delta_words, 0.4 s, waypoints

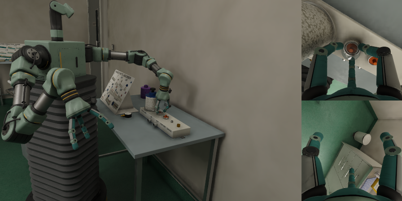R -206 358 694, 49 85 -19, 44 -44 -78, 142, tips 0 -82 147, 71 41 147, -71 41 147. L 87 464 1313, -8 98 17, 99 10 -8, 44, tips 0 27 145, 27 -17 148, -27 -15 147. Base. Camera 547, 1 29 96, 100 -5 0

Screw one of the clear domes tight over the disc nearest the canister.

R right 0t500500500i500500500m500500500 L left 2 away 1 tipnear 5 cw 56 tipleft 10 close 15t500492498i484512492m518507493 B500500500
